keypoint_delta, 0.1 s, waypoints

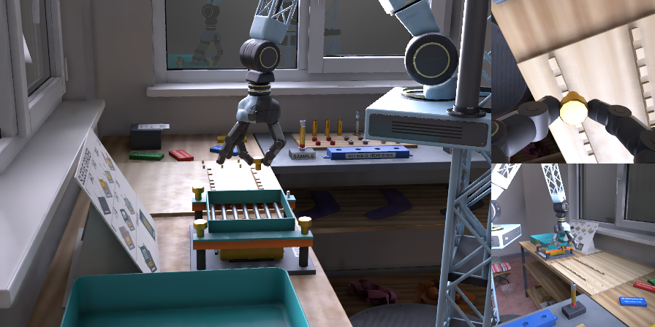R 37 484 1739, 0 100 1, -96 -1 28, 24, tips 0 -24 175, 30 98 175, 0 23 177, -30 95 176. Base. Camera 627, 0 28 96, 100 0 0

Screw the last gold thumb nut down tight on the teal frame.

R549490387487500502515501494t500512496i500500500m500482494r500500500 B500500501
